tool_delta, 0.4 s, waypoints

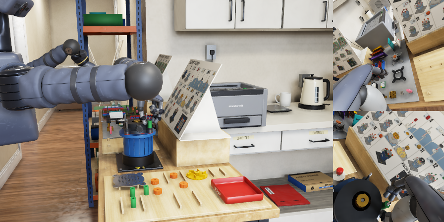R -64 272 1159, 1 100 0, 79 0 61, 27, tips 15 26 125, 24 68 125, 6 68 125, -10 40 66, -22 39 59. L -321 206 1516, 0 100 0, -85 0 -53, 96, tips 15 12 123, 21 -106 124, 4 -106 125, -13 -107 122, -28 -104 102. Base. Camera 446, 0 20 98, 100 1 0

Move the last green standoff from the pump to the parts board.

R500499500500500500492t500505500i500496500m500496500r500500500l500500500 L500500500 B500500500
